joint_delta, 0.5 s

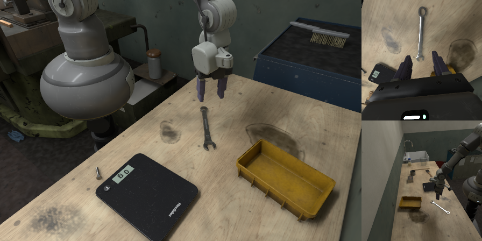R joints 19 39 -20 110 23 35 29, 407 -266 144, 0 1 -100, 99 10 0, 52. Torso joints 276. Camera 238 -812 528, 11 75 -65, 99 -15 -1

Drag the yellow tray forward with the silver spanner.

R510605528499589403574500
